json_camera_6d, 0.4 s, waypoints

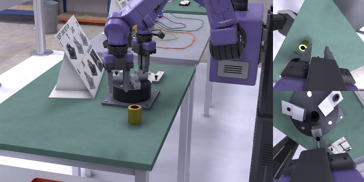R 29 -93 1882, -1 92 39, -71 -28 65, 12. L -62 -10 1507, -1 93 36, -96 8 -25, 44. Base. Camera 708, 1 -93 -36
{"right": {"position": [0.029, -0.093, 1.882], "rotation": [-0.705, 0.269, -0.656, -0.709, -0.280, 0.647], "gripper": 0.012}, "left": {"position": [-0.062, -0.010, 1.507], "rotation": [0.264, 0.350, -0.899, -0.965, 0.085, -0.250], "gripper": 0.044}, "base": [0.000, 0.000, 0.000]}

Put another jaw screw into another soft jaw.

{"right": {"position": [0.029, -0.092, 1.882], "rotation": [-0.705, 0.268, -0.656, -0.709, -0.281, 0.647], "gripper": 0.026}, "left": {"position": [-0.063, -0.010, 1.508], "rotation": [0.264, 0.350, -0.899, -0.965, 0.085, -0.250], "gripper": 0.044}, "base": [0.000, 0.000, 0.000]}
